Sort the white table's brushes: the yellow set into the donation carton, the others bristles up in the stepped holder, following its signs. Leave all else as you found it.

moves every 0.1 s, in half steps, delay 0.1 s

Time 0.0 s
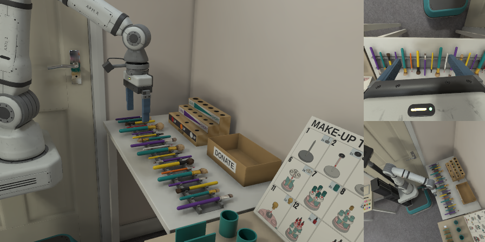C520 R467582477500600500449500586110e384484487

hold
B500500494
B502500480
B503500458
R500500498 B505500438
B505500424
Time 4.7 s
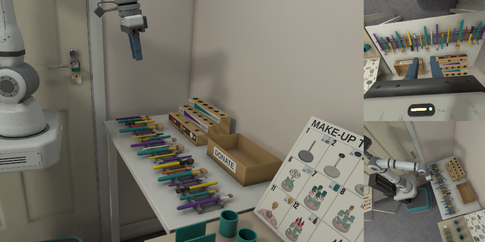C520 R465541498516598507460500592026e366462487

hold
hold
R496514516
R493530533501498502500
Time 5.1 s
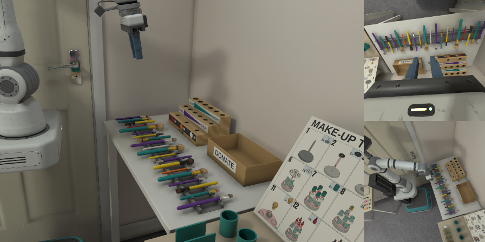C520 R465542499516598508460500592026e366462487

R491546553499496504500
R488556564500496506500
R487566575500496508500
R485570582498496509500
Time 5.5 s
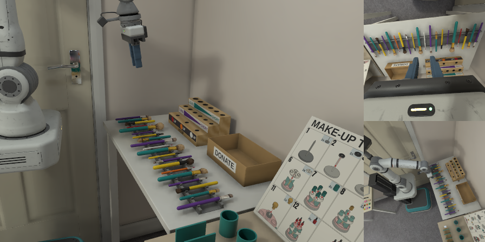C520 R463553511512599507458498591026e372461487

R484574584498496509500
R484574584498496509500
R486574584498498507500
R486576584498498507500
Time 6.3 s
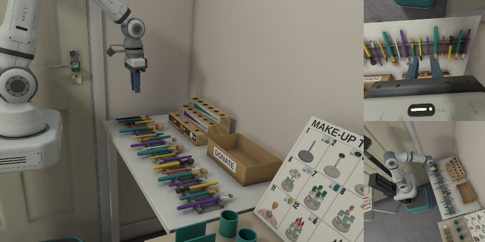C520 R457584545502600503455498589026e396466504

R487576581499500502500
R487578581499502502500
R486580579
R486580577500502500500
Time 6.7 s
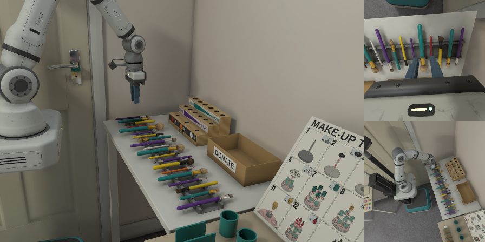C520 R454600562501600501456499590026e407473519

R487576569500502500500
R490568557500502500500
R494556542500502500500
R497542524499502502500
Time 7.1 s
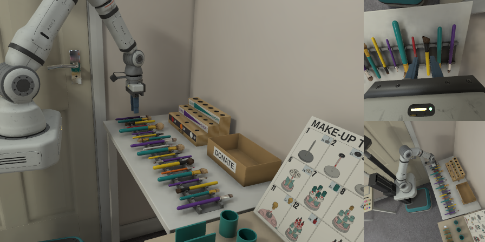C520 R452614574501600500457500590026e413482532

R499522511
R499508502
hold
hold
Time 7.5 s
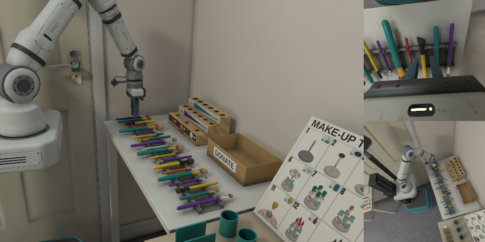C520 R452617576500600500458500591026e415484535

R504520499
R507542496
R507550496
R504542499
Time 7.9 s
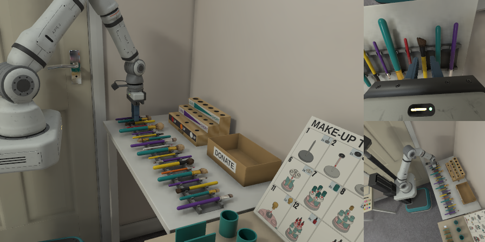C520 R453624575499600500458500591026e418488538

R500526500
R500510500
hold
R500498500500500500474
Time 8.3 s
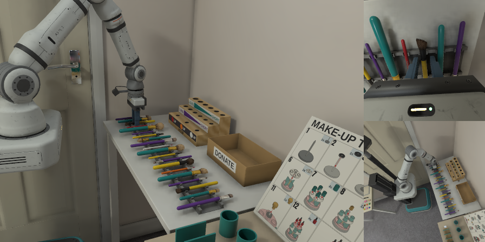C520 R453627575500600500458500591026e420490539

hold
hold
hold
hold
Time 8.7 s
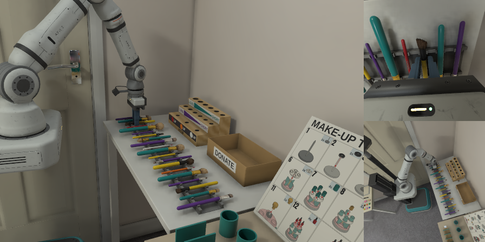C520 R453627575499600500458500591011e420490539

hold
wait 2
R500480500
R503460497502502499500
R517442487502510499500
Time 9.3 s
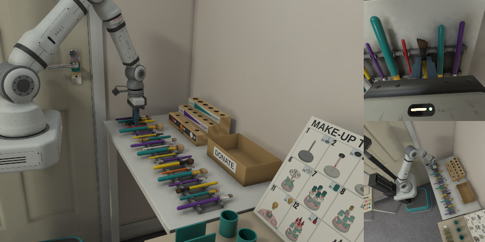C520 R453625575500600500458500591010e418488537

R537440476500520500500
R556448464498528501500
R568460456500534500500
R573472451500538500500
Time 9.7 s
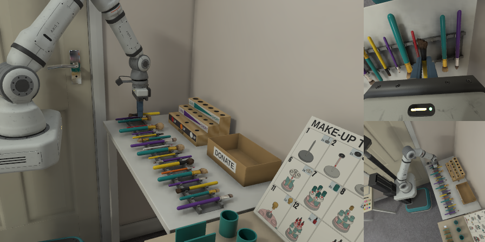C520 R461614570500600500472500596010e419483529

R575478450500538500500
R577482451500538500500
R577484451502538499500
R579488449502538499500
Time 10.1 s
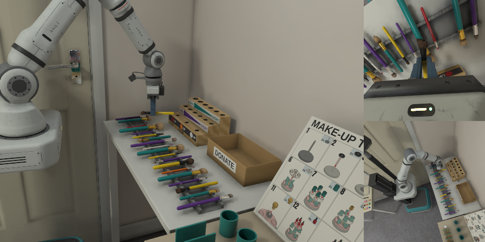C520 R477609559499600501499499600010e425484522

R578490447502538499500
R580490446501538498500
R582490446503538497500
R584492447503538497500
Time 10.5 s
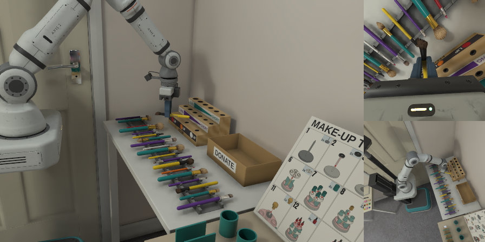C520 R493607549500600503526497596010e432487516

R586494445503538497500
R586496445503538497500
R587496442503538495500
R589498442505538494500
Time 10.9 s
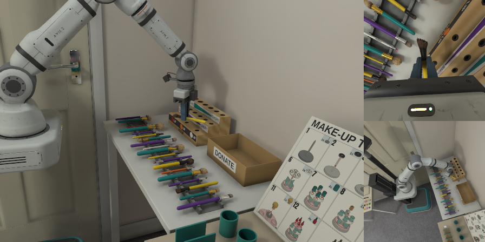C520 R511606537503600505551494586010e440492510

R593498441505538494500
R593500441505536494500
R595502440505536494500
R595502440506536492500
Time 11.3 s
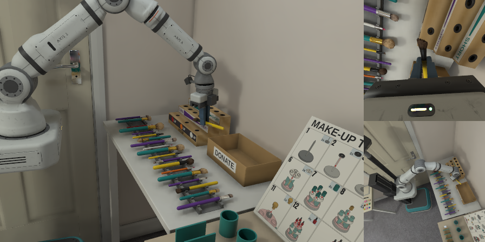C520 R530606525508599507572490569010e449500504

R592504439506536492500
R583506443506532492500
R573510453504526493500
R558510464504520493500
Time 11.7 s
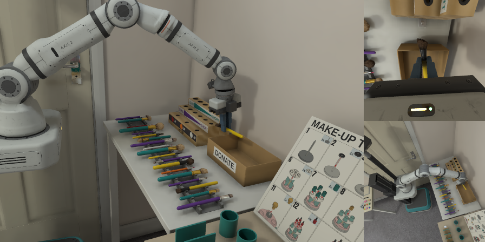C520 R548607513514599508586484549010e457510498

R541512475503514495500
R521506487501508498500
hold
hold
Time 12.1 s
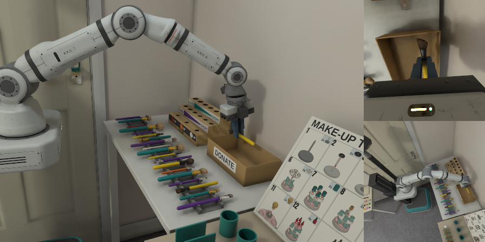C520 R555609508517598508589481541010e460514496

R498500499
hold
hold
R504516499
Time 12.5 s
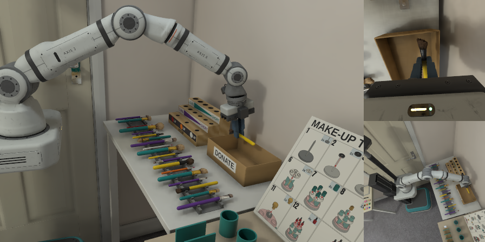C520 R555609508517598508589481541010e460514496

R508534500
R513552500
R513558502
R510560505
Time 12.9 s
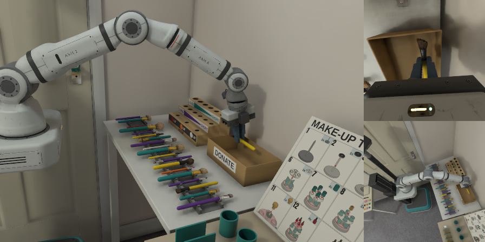C520 R557616508517598508589481541010e463521496

R510556505
R507544504
R505532503
R502516501
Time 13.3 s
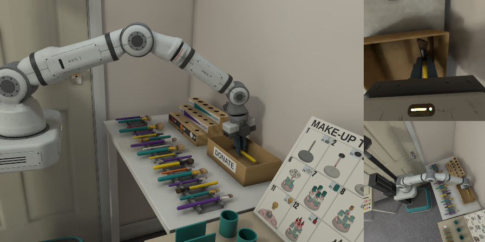C520 R559627509517598508589481541010e466528497

hold
hold
hold
R498500501500500500510
R498500501500500500506
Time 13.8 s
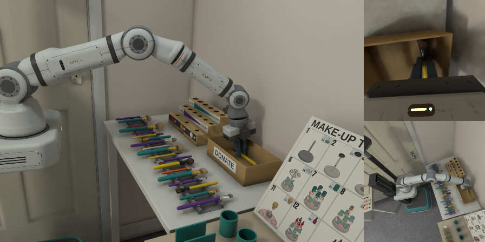C520 R559629509517598508589481541010e466529497

hold
hold
R500500500
hold
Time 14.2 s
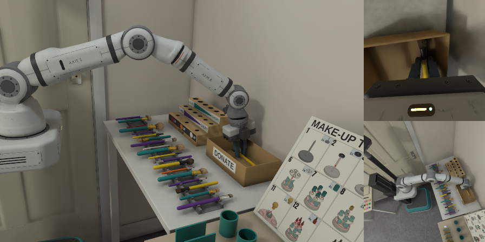C520 R559629509517598508589481541016e466529497

hold
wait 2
R499496498
R497478497
R493456496
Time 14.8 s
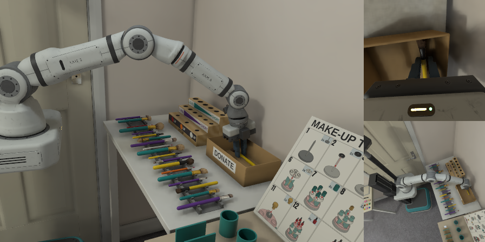C520 R559628509517598508589481541016e466528497

R486430496
R476418497498496501500
R454418508496484501500
R429432520494472502510
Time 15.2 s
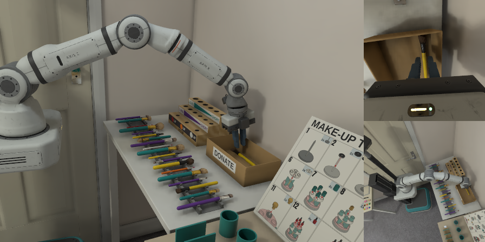C520 R555614509517598508588481543016e460514497

R415450530492464502500
R414466532493460504500
R418480533493460504500
R420486533492460502500
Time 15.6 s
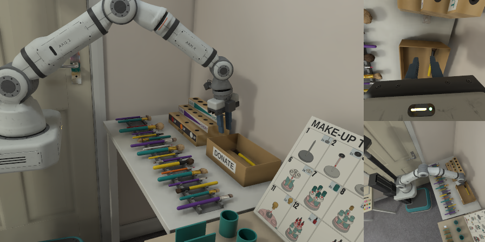C520 R538605515514599507574485565026e450499500

R420488533492460502500
R421490535494460502500
R422496532494460502500
R424498533494460502500
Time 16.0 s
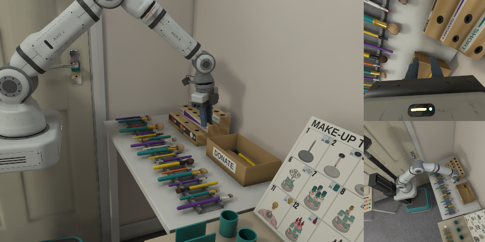C520 R522603522512599506553489584026e440490503

R426500531494462502500
R426500533494462502500
R428504530494460502500
R430506532496460501500
